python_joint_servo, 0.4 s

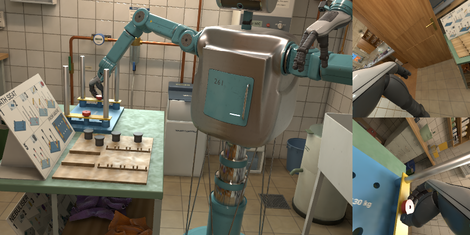R joints 19 107 -77 86 57 -39 97, 123 -772 83, -32 -4 -95, 11 -99 0, 38, tips 15 20 124, 21 74 125, 4 73 125. L joints 88 77 -27 118 99 -107 27, 354 360 474, 1 0 -100, -97 26 -1, 96, tips 15 12 123, 21 -106 124, 4 -106 125. Torso joints 356. Base. Camera 1266 641 610, -75 -58 -33, -63 77 8
right.servo_j([0.323, 1.861, -1.349, 1.493, 1.000, -0.689, 1.701])
right.gripper.move(0.038)
right.move_thumb(0.015, 0.020, 0.124)
right.move_index(0.021, 0.074, 0.125)
right.move_middle(0.004, 0.073, 0.125)
left.servo_j([1.538, 1.338, -0.475, 2.056, 1.723, -1.860, 0.466])
left.gripper.move(0.096)
left.move_thumb(0.015, 0.012, 0.123)
left.move_index(0.021, -0.106, 0.124)
left.move_middle(0.004, -0.106, 0.125)
torso.move(0.356)
base.move(0.000, 0.000, 0.000)

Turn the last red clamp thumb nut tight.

right.servo_j([0.323, 1.859, -1.348, 1.491, 1.002, -0.690, 1.701])
right.gripper.move(0.015)
right.move_thumb(0.017, 0.048, 0.117)
right.move_index(0.020, 0.054, 0.121)
right.move_middle(0.004, 0.061, 0.122)
